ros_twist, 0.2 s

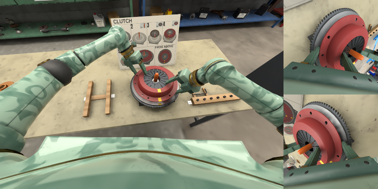R 419 -161 101, 25 46 -85, -41 -75 -52, 70. L 519 19 100, -24 -47 -85, -41 -75 52, 70. Base. Camera 130 1 528, 49 1 -87, 2 -100 0

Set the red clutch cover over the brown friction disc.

right_twist: {linear: {x: 0.001, y: 0.002, z: -0.028}, angular: {x: 0.00, y: 0.00, z: 0.00}}
right_gripper: {position: 0.058}
left_twist: {linear: {x: -0.001, y: -0.001, z: -0.028}, angular: {x: 0.00, y: 0.00, z: 0.00}}
left_gripper: {position: 0.058}
cmd_vel: {linear: {x: 0.000, y: 0.000}, angular: {z: 0.00}}
